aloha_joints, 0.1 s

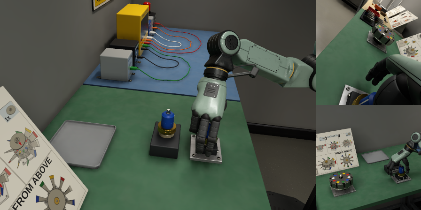R joints -28 3 109 31 -91 -53, 412 305 59, 0 0 -100, 5 100 0, 92, tips 20 -2 148, 31 109 150, 9 109 150, -13 49 80. Torso joints 738. Camera 385 929 517, 24 -83 -51, -95 -31 6
[-0.485, 0.053, 1.895, 0.543, -1.581, -0.931, 0.80, 0.020, -0.002, 0.148, 0.031, 0.109, 0.150, 0.009, 0.109, 0.150, -0.013, 0.049, 0.080, 0.738]

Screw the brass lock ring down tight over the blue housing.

[-0.444, 0.043, 1.909, 0.556, -1.605, -0.955, 0.77, 0.022, 0.002, 0.149, 0.031, 0.109, 0.150, 0.009, 0.109, 0.150, -0.013, 0.049, 0.079, 0.738]
